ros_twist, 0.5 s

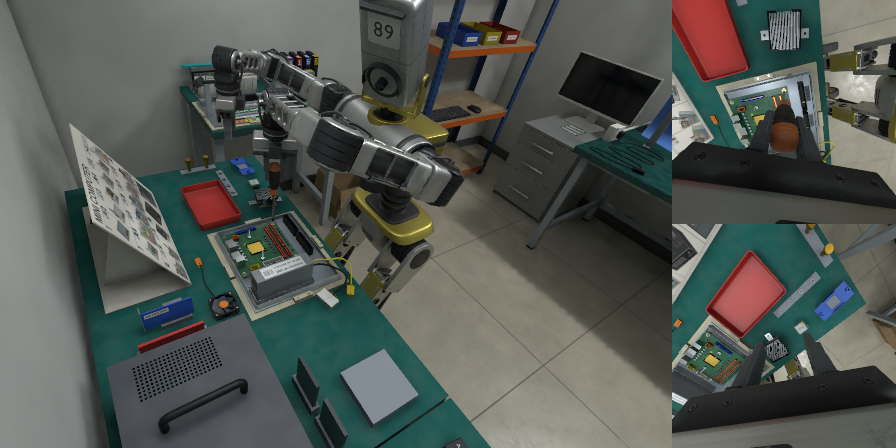R 341 -330 220, 0 0 -100, -50 -87 0, 52. L 300 -108 195, 0 0 -100, -90 44 0, 28. Base. Camera 677 675 777, -47 -60 -64, -84 52 13

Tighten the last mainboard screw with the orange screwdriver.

right_twist: {linear: {x: 0.000, y: 0.000, z: 0.000}, angular: {x: 0.00, y: 0.00, z: 0.00}}
right_gripper: {position: 0.052}
left_twist: {linear: {x: 0.001, y: 0.001, z: 0.000}, angular: {x: -0.01, y: -0.01, z: 2.08}}
left_gripper: {position: 0.019}
cmd_vel: {linear: {x: 0.000, y: 0.000}, angular: {z: 0.000}}
